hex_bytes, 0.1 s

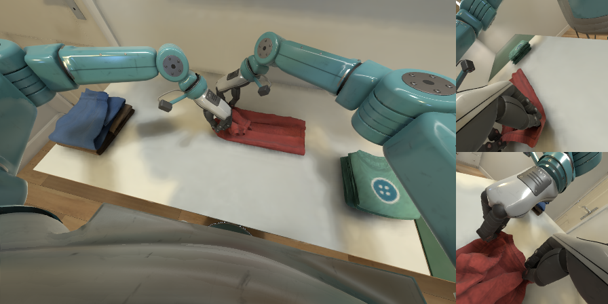R -3 407 406, -3 100 1, -98 -3 21, 0, tips 14 36 125, 21 50 125, 2 52 126. L -32 406 303, -4 100 1, -98 -4 21, 0, tips 12 -40 125, 21 -45 124, 7 -51 125. Base. Head 12 62. Camera 453, 0 88 47, 100 0 0

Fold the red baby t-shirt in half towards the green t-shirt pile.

8007D879F7DA7FA800FFF8008008008008008008008008008007D879C7D6806802FFF800800800800800800800800800800800800800800
